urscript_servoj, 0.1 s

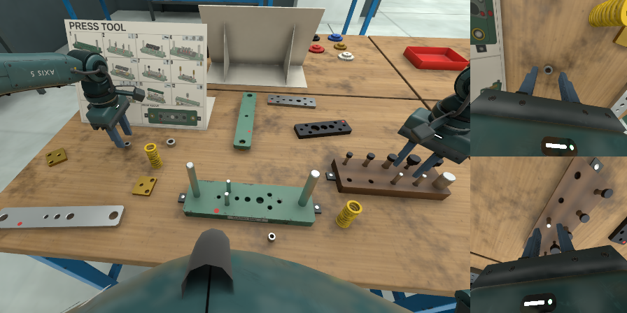R joints 96 83 -100 109 -91 86 -99, 385 -421 943, 0 0 -100, 82 57 0, 32. L joints 98 29 -124 58 -67 69 -77, 596 270 891, 0 0 -100, -98 18 0, 42. Torso joints 395. Base. Head -5 48. Camera 108 -7 1321, 67 -6 -74, -9 -100 0
servoj([1.6735, 1.4477, -1.7451, 1.9049, -1.5861, 1.4981, -1.7212]) # right
rq_move(182) # right
servoj([1.7160, 0.5030, -2.1672, 1.0205, -1.1660, 1.2055, -1.3447]) # left
rq_move(158) # left
set_torso([0.395])
set_base([0.000, 0.000, 0.0000])
set_head([-0.0875, 0.8367])

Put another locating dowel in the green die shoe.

servoj([1.6615, 1.4469, -1.7505, 1.9068, -1.5955, 1.4824, -1.7177]) # right
